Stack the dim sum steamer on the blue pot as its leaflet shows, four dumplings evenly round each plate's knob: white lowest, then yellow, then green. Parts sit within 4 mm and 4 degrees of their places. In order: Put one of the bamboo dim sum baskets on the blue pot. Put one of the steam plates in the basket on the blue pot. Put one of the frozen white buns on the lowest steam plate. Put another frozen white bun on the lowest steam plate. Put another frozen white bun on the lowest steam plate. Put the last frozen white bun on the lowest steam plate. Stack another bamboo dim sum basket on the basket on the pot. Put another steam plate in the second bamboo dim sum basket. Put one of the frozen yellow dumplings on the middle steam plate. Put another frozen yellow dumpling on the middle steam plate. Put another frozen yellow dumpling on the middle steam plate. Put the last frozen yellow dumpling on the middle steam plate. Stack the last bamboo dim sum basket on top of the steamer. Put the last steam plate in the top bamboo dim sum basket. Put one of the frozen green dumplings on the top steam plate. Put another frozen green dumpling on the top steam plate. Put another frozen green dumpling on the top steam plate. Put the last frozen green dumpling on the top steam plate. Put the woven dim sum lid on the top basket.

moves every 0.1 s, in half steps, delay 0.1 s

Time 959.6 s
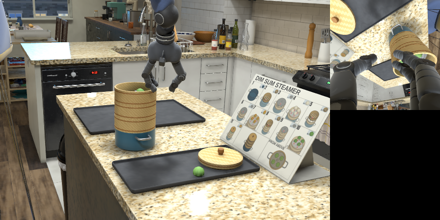C517 R502583586498593537401493512039t500468677i515530678m485530679e419478486

R558544422498482501500
R558550422498480501500e539508535
R557554423497480499500e543504542
R554558427497482499500
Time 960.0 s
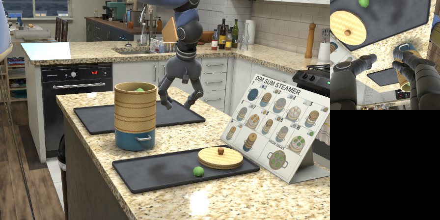C517 R514592571492593537400492500039t500468677i515530678m485530679e425480492

R550564431497484499500
R548570435498484501500
R543580443498484501500
R536586454497484499500
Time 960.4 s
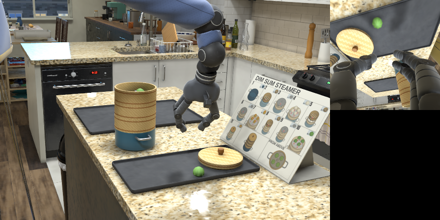C517 R527608554485593535402490485039t500468677i515530678m485530679e435484502

R523584468497486499500
R512576481499490498500
R503558494e525558534
R497538499e515548521
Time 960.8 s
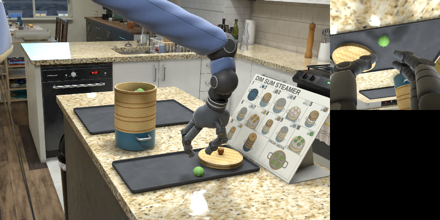C517 R532625548482592534404490476039t500468677i515530678m485530679e444493514

R495518503e511528515
R495508503497500499500e509520516
Re509510516
hold
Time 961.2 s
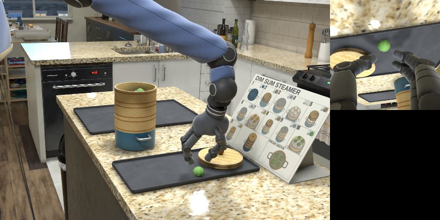C517 R532630548482593533403490476039t500468677i515530678m485530679e445498515

R497496502
R495512503
R497528502
R497536502
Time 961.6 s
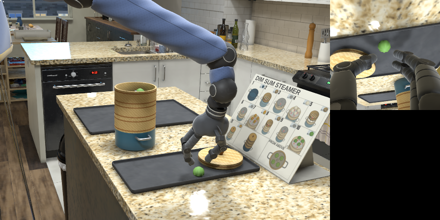C517 R532631548482593533403490476039t500468677i515530678m485530679e445499515

R497534502
R497528502
R497518502
R497506502
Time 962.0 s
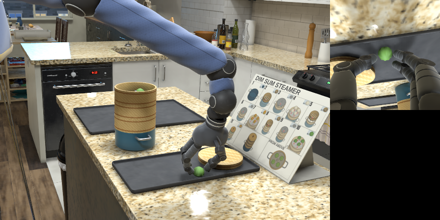C517 R532639548482593533403490476039t500468677i515530678m485530679e446504518

hold
hold
Rt500505500i500495500m500494500
hold
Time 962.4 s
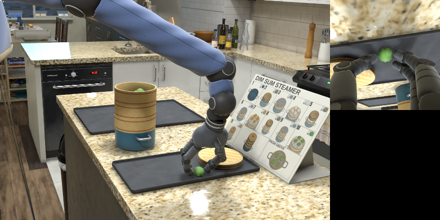C517 R532640548482593533403490476039t500469677i515530678m485530679e446504518

Rt500505500i500495500m500494500
Rt500501499i500499499m500498499
Rt500503499i500497499m500498499
hold
hold
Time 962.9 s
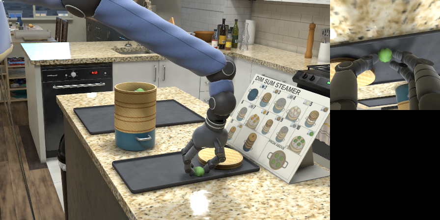C517 R532640548482593533403490476030t500473676i515527678m485523678e446505518

Ri500496499
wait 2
R497476499
R497450499500498500500
R491422508501492502500
R481406518502486503500
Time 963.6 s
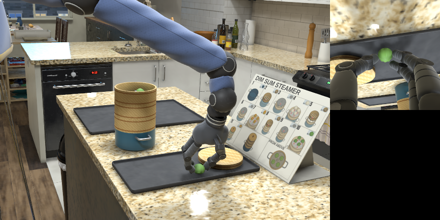C517 R532635547482593533404490476029t500473676i515527678m485523678e445502517

R469400534501482506500
R459404545502478508500
R451410554502476508500
R446416557503476510500
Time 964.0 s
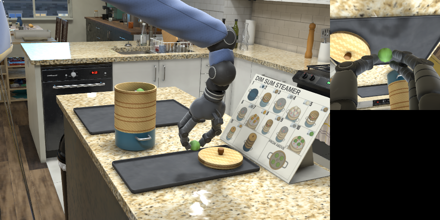C517 R527616553476592531407488464029t500473676i515527678m485523678e444489514

R443422561503476510500
R441426565506476510500e512456525
R436430570506474510500e510454524
R435436571506474510500
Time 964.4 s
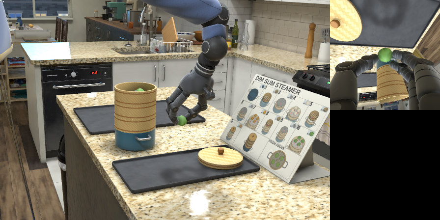C517 R515600565467590528416485449029t500473676i515527678m485523678e443477514

R433438572509474511500
R434440573509474511500e516450539
R432444574509474511500e514446540
R431446575509476511500e515462538
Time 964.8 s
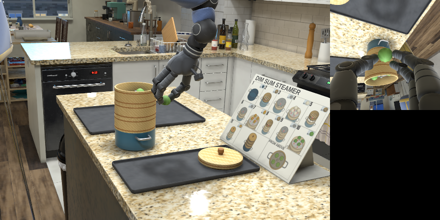C517 R501587579456586526428483433029t500473676i515527678m485523678e443468517

R429452576509476511500e516476535
R429456576511476510500e514462540
R426462580512478512500e512460540
R425468581512480512500
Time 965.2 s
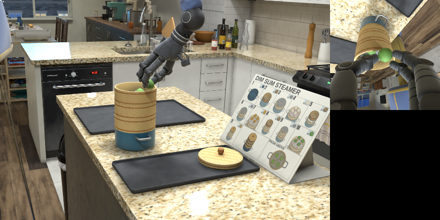C517 R487577594447582522441483421029t500473676i515527678m485523678e444459522

R425482581511482510500
R427498577511482510500
R446528557510486508500
R467550538507490505500
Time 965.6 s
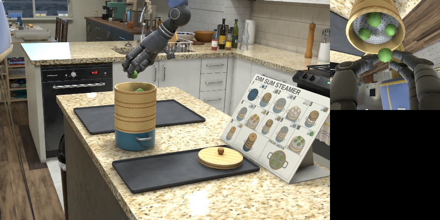C517 R471574610439577519454486412029t500473676i515527678m485523678e446457527

R485552518
R493536509
R495516503
hold
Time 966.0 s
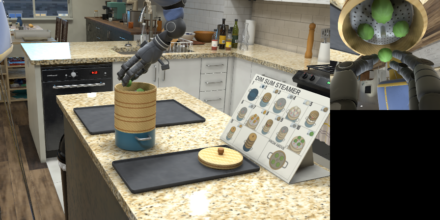C517 R467584614436574519459487410029t500473676i515527678m485523678e449463529

R497498502
R497498502
R497500502
R497510502
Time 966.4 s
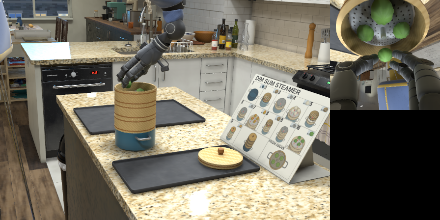C517 R467584614436574519458488410029t500473676i515527678m485523678e449464529

R496524500
R496530500501500502500
R497528502
R497522502e508512509
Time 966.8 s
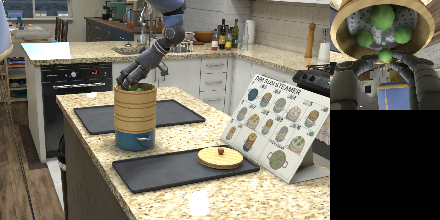C517 R466589614435574519459488410029t500473676i515527678m485523678e450467529

R497516502
R497508502
Ri500497500
Rt500501500i500499500
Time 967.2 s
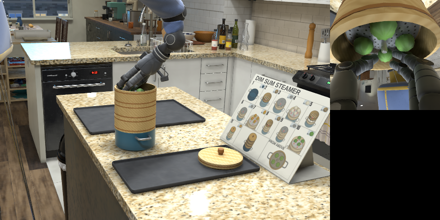C517 R466593614435574520459487410029t500473676i515527678m485523678e451469530

Rt500499500i500501500m500501500
Rt500498500i500502500m500503500
Rt500498500
hold
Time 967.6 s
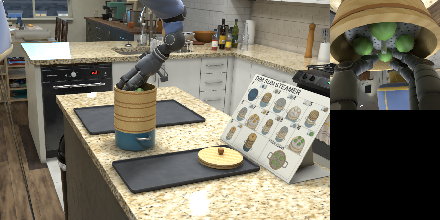C517 R466593614435574520459488410032t500472677i515528679m485524678e451469530

Rm500503500
Ri500500499
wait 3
R501478502
R504460500
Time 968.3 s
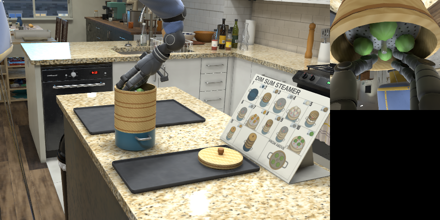C517 R466593614435574520459488410035t500471677i515529678m485527678e451469530

R506454499496502498500
R504460500493506495500
R503468501487512489500
R502480499480518486500m500501500
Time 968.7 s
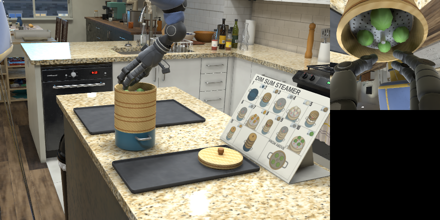C517 R468586614437575519457487411035t500471677i515529678m485528678e449464529

R500486500478522483500
R503486501477522481500
R502488499479524480500
R503490501479524480500
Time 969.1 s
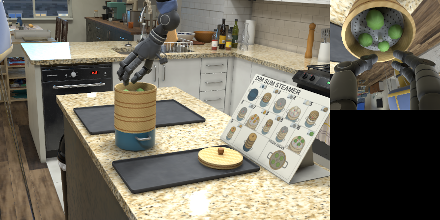C517 R469582613449585516442480421036t500471677i515529678m485528678e445461523

R502490499481524479500e486486485
R503490501481524479500e487484486
R502490499483526480500e487490486
R503492498485526479500t500495500i500504500m500504500
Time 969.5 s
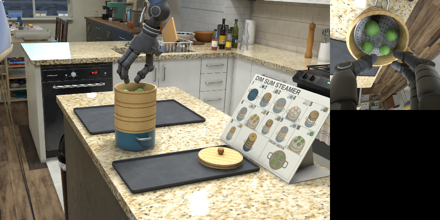C517 R471581613465593511426480436036t500471677i515529678m485528678e442458519

R505492497485526479500t500487500i500512500m500513500
R503494498487526478500t500480500i500520500m500520500
R503498501487526478500t500476500i500525500m500525500
R504500500489528477500t500480500i500521500m500521500
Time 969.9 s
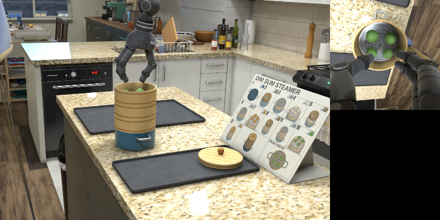C517 R473580612482598506412487454059t500458677i515540678m485540678e440456517

R503502501490526478500
R500504500492522479500
R498502501495514487500
hold
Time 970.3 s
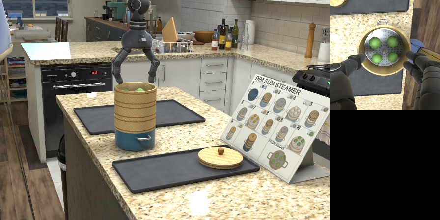C517 R474581611498600501404498472099t500439677i515560678m485560678e439456516

hold
R506478499500504500500t500506500i500495500m500496500e494488497
R517462493500508500500t500513500i500488500m500488500
R545460478500512500500i500488500m500488500
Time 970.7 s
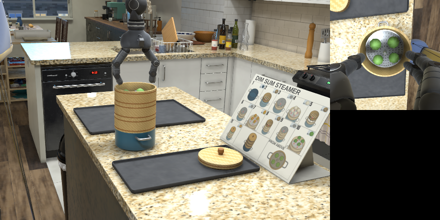C517 R475580611500600500403500475097t500440677i515559678m485560678e439455517

R572476465500518500500i500488500m500488500
R590494456500522500500t500508500i500488500m500488500
R594510454500522500500t500511500i500488500m500488500e509512507
R595522456499524498500t500512500i500488500m500488500
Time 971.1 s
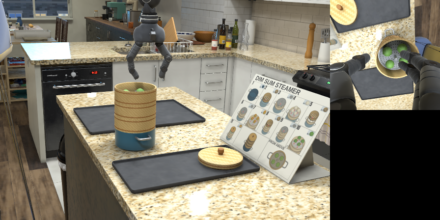C517 R489575604500600500401500487069t500452677i515544678m485545678e438454515

R591526458499526498500t500512500i500488500m500488500
R589532457499526498500t500513500i500488500m500488500
R587536458498526497500t500503499i500499500m500499500
R587542458498526497500t500509498i500494499m500494499
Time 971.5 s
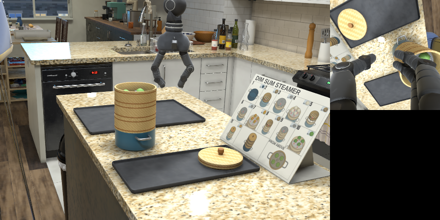C517 R510581595499600501400499506039t500468677i515529678m485530678e441458518

R585546459498526497500t500502500i500499500m500499500e531538533
R585550459498526497500t500508498i500494498m500493498e529538534
R582552461500526496500t500501501i500498501m500498501e534548538
R580558462501524497500t500503500i500497500m500497500e534554543
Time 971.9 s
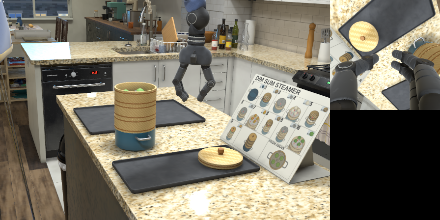C517 R529591586499600500403499524029t500474676i515526677m485526678e447465525

R577562464501524497500t500510497i500492498m500492498
R570568466498522497500t500502500i500498500m500498500
R563574470498522497500t500496501i500502501m500501501
R544574481498518497500
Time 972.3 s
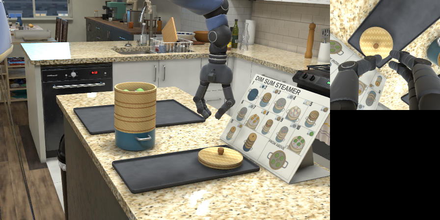C517 R546605578499600501409499541016t500482674i515520676m485520677e454476534

R526570489498514497500
R510554497m500501500
R501536502
R497516502
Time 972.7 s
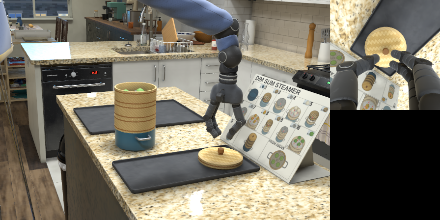C517 R554619575499600500414499550025t500475676i515523678m485523678e458488541

hold
hold
R497514502500502500500t500503500i500497500m500497500
R496530500t500502500i500498500m500498500
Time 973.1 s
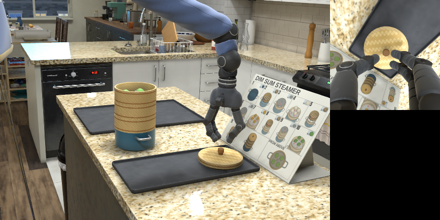C517 R554622575500600500413500550026t500475676i515524678m485523678e458489541

R496540500i500497500m500498500
R497536499t500502499i500498499m500498499
R496528500t500507498i500495498m500494498
R497518502501500497500t500501500i500499500m500499500
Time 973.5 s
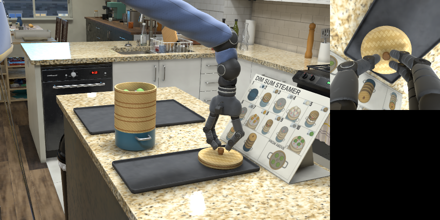C517 R554630574500600500414500551021t500477676i515521678m485521678e459495543

R497508502t500503499i500497499m500497499
Rt500497501i500502501m500503501
Rt500498501i500502501m500502501
Rt500501501i500499501m500498501
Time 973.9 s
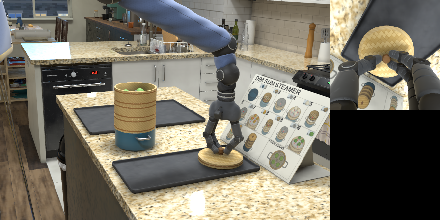C517 R554633574501600500414500551015t500481675i515518677m485518677e458497542

Rt500503501i500496501
Rm500495500
Rt500504500i500495500m500495500
Rt500502499i500498499m500499499
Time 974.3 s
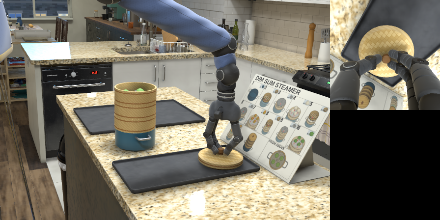C517 R554633574501600500414500551013t500481677i515517679m485517678e458497542

Rt500506497i500495497m500496498
Rt500510496i500492497m500493497
Rt500511496i500491497m500492497
Rm500492497
Rm500492497
hold
Rt500510496
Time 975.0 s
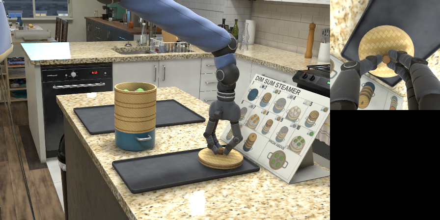C517 R554633574501600500414500551010t500483676i515516678m485515678e458497542

hold
R497492502
R497472502e506490510
R495446503
R488418507
R477400511
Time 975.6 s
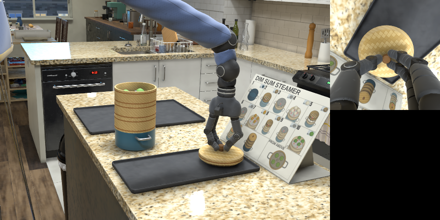C517 R554628574501600500414501551010t500483676i515516678m485515678e458492541

R463390517
R453394523e482438473
R443400529
R434404534499498503500
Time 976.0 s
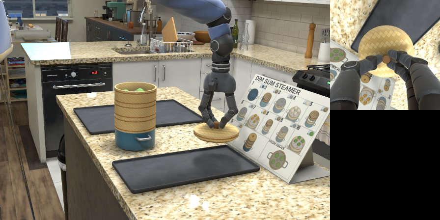C517 R547607577502600500414501551010t500483676i515516678m485515678e453479532

R427412538
R424418540
R418424541
R414428543e476462475
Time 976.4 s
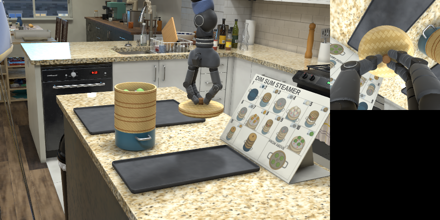C517 R533589584502600500414501550010t500483676i515516678m485515678e447468523

R411434545
R409438546
R407444547e480460489
R404448549e479446496
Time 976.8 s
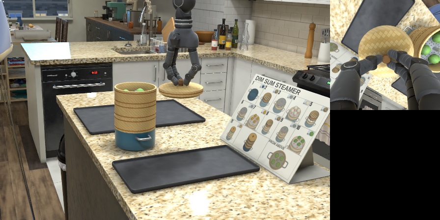C517 R514575593502600500414502550010t500483676i515516678m485515678e441460516

R400456551499498503500e481456495
R398462551e486478492
R398474551e490490492
R400490551e497498495
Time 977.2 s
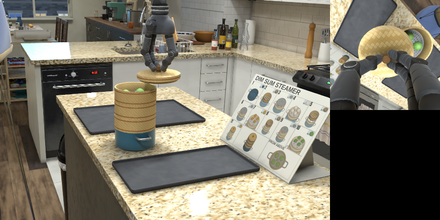C517 R494566602502600499413502550010t500483676i515516678m485515678e436450514

R417518544e505510501
R439538534e512522505
R464546518e513526502
R486536508e509522499
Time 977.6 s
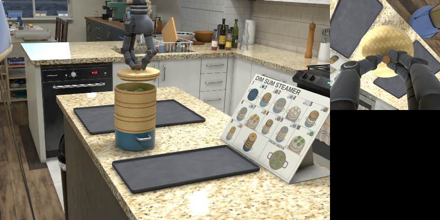C517 R477569610501600499413501550010t500483676i515516678m485515678e437451515

R497518502
R497504502
hold
hold
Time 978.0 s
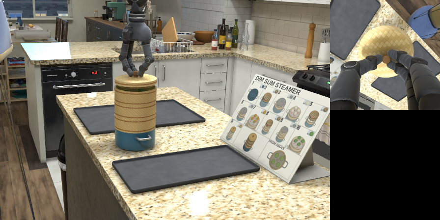C517 R476575611500600500413500550010t500483676i515516678m485515678e438453516

hold
R497500502
R497504502
R497508502
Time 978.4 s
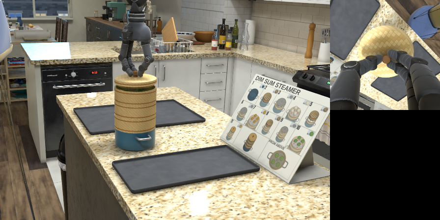C517 R475575611500600500413500550010t500483676i515516678m485515678e438453516

R497508502
R497508502
R497506502
R497506502
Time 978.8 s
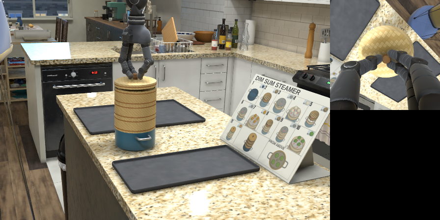C517 R475577611500600500413500550010t500483676i515516678m485515678e439455516

R498504501
hold
hold
hold
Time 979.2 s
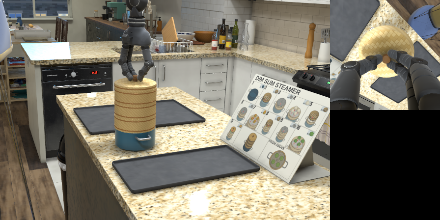C517 R475579611500600500413500550010t500483676i515516678m485515677e439456516

R498498504t500505498i500495498m500496499
Rt500501500i500499500m500499500
Rt500498500i500502500m500502500
R497498502t500497500i500503500m500503500
Rt500496500i500504500m500504500
hold
Rt500499500i500503500m500502500
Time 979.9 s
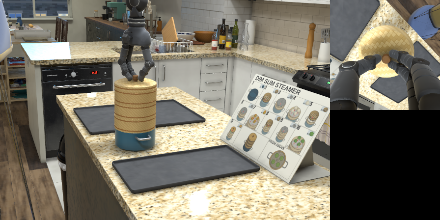C517 R475579611500600500413500550018t500479676i515519678m485519678e439456516

Rt500499500m500502500
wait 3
R497480502t500491500i500508500m500509500
R495458503t500483500i500517500m500517500
R489434504t500483500i500517500m500518500e482470490
